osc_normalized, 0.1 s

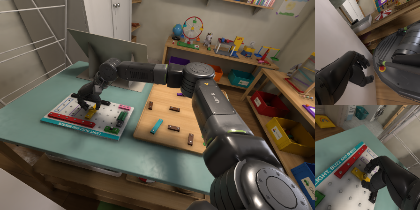R 631 -196 804, 0 0 -100, 74 68 0, 31, tips 15 24 124, 24 70 125, 7 69 125, -10 41 66, -21 39 59. L 23 255 439, 5 -17 -99, -84 53 -13, 31, tips 15 -23 124, 21 -70 126, 4 -70 125, -12 -71 122, -28 -73 109. Base. Head -45 34. Camera 153 -63 1246, 47 -59 -66, -69 -71 14

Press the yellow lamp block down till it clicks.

[0.000, 0.000, 0.000, 0.000, 0.000, 0.000, 0.50, 0.001, 0.012, 0.000, 0.000, -0.010, 0.000, 0.000, -0.013, 0.000, 0.000, 0.000, 0.000, 0.000, 0.000, 0.000, 0.000, 0.000, 0.000, 0.000, 0.000, 0.000, 0.35, 0.000, 0.000, 0.000, 0.000, 0.000, 0.000, 0.000, 0.000, 0.000, 0.000, 0.000, 0.000, 0.000, 0.000, 0.000, 0.000, 0.000, 0.000, 0.000, 0.000]
